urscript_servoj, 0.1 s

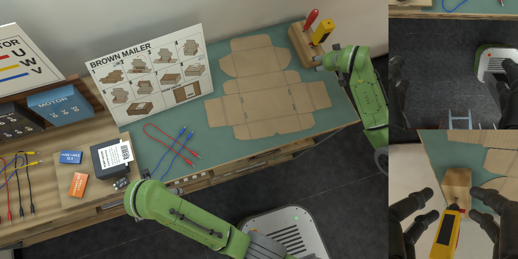R joints -5 14 52 43 131 99 67, 704 -222 157, 46 -27 -85, 13 96 -24, 48, tips 18 -34 147, 18 30 147, -18 30 147, -18 -29 147. L joints 47 -9 97 30 71 -161 114, 378 512 221, 0 0 -100, 0 -100 0, 126, tips 18 74 147, 18 -74 147, -18 -74 147, -18 74 147. Torso joints 768. Base. Camera 303 429 1092, 29 -9 -95, -30 -95 0
servoj([-0.0840, 0.2398, 0.9096, 0.7560, 2.2935, 1.7253, 1.1608]) # right
rq_move(157) # right
set_thumb([0.018, -0.034, 0.147]) # right
set_index([0.018, 0.030, 0.147]) # right
set_middle([-0.018, 0.030, 0.147]) # right
set_ring([-0.018, -0.029, 0.147]) # right
servoj([0.8163, -0.1616, 1.6845, 0.5239, 1.2439, -2.8049, 1.9973]) # left
rq_move(0) # left
set_thumb([0.018, 0.074, 0.147]) # left
set_index([0.018, -0.074, 0.147]) # left
set_middle([-0.018, -0.074, 0.147]) # left
set_ring([-0.018, 0.074, 0.147]) # left
set_torso([0.768])
set_base([0.000, 0.000, 0.0000])

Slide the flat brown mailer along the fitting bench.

servoj([-0.0818, 0.2851, 0.7659, 0.6993, 2.3683, 1.5209, 1.2947]) # right
rq_move(208) # right
set_thumb([0.018, -0.022, 0.144]) # right
set_index([0.018, 0.008, 0.141]) # right
set_middle([-0.018, 0.008, 0.141]) # right
set_ring([-0.018, -0.008, 0.141]) # right
servoj([0.8167, -0.1632, 1.6827, 0.5270, 1.2428, -2.8040, 1.9961]) # left
set_torso([0.769])
set_base([0.000, 0.000, 0.0003])
